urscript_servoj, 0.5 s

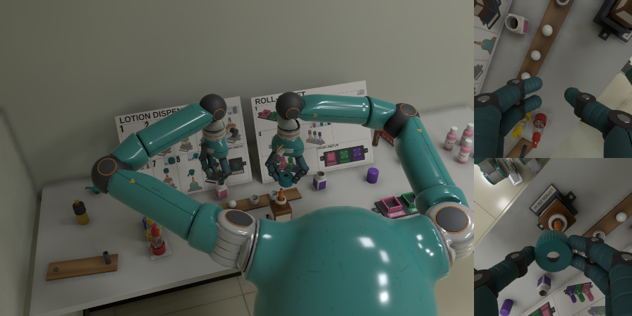R joints 125 27 -64 95 -77 101 -146, 381 92 216, 0 0 -100, 44 90 0, 33, tips 0 -26 145, 12 24 146, -12 24 146. L joints 98 93 -48 124 109 -101 99, 400 292 211, 5 2 -100, -75 -66 -5, 25, tips 0 22 146, 12 -20 147, -12 -20 147. Torso joints 404. Base. Camera -577 200 1058, 78 2 -63, 1 -100 -3
servoj([2.1858, 0.4655, -1.1126, 1.6572, -1.3360, 1.7564, -2.5412]) # right
rq_move(188) # right
set_thumb([0.000, -0.026, 0.145]) # right
set_index([0.012, 0.024, 0.146]) # right
set_middle([-0.012, 0.024, 0.146]) # right
servoj([1.7101, 1.6301, -0.8417, 2.1640, 1.8981, -1.7573, 1.7363]) # left
rq_move(205) # left
set_thumb([0.000, 0.022, 0.146]) # left
set_index([0.012, -0.020, 0.147]) # left
set_middle([-0.012, -0.020, 0.147]) # left
set_torso([0.404])
set_base([0.000, 0.000, 0.0000])

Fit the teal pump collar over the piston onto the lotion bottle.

servoj([2.1893, 0.4258, -1.1251, 1.6464, -1.3489, 1.7359, -2.5587]) # right
rq_move(217) # right
set_thumb([0.000, -0.014, 0.142]) # right
set_index([0.012, 0.015, 0.144]) # right
set_middle([-0.012, 0.014, 0.143]) # right
servoj([1.7093, 1.6307, -0.8416, 2.1641, 1.8983, -1.7559, 1.7356]) # left
